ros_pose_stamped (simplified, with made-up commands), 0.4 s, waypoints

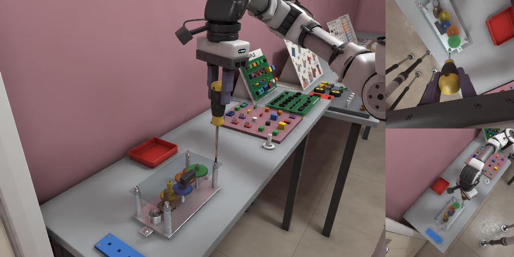R 472 295 1055, 1 1 -100, 100 3 1, 31. Base. Camera 12 692 1275, 73 -52 -44, -58 -82 1
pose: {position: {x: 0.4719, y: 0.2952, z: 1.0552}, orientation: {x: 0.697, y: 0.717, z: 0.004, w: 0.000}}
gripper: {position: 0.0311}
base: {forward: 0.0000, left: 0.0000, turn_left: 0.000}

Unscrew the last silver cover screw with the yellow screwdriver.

pose: {position: {x: 0.4697, y: 0.2962, z: 1.0616}, orientation: {x: 0.913, y: 0.407, z: 0.005, w: -0.002}}
gripper: {position: 0.0216}
